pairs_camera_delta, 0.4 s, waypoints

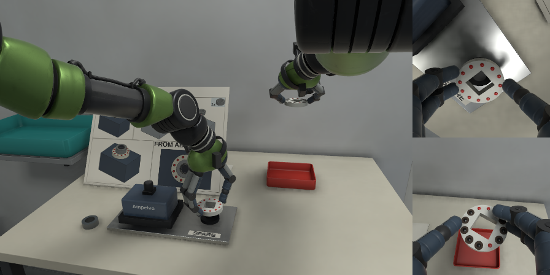R 229 -103 763, 20 29 94, 98 -12 -17, 44, tips 0 -32 145, 12 22 145, -12 37 147. L 9 146 666, 5 94 34, 85 -22 48, 51, tips 0 34 145, 12 -34 147, -12 -34 147. Base. Camera 419, -5 -94 -34

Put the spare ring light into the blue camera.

R: position x=-1 y=-1 z=-1 grip=-15 thumb thumb_x=+0 thumb_y=+10 thumb_z=-2 index index_x=+0 index_y=-1 index_z=+0 middle middle_x=+0 middle_y=-18 middle_z=-4 | L: position x=-34 y=-70 z=-19 grip=-14 thumb thumb_x=+0 thumb_y=-13 thumb_z=-2 index index_x=+0 index_y=+11 index_z=-2 middle middle_x=+0 middle_y=+11 middle_z=-2
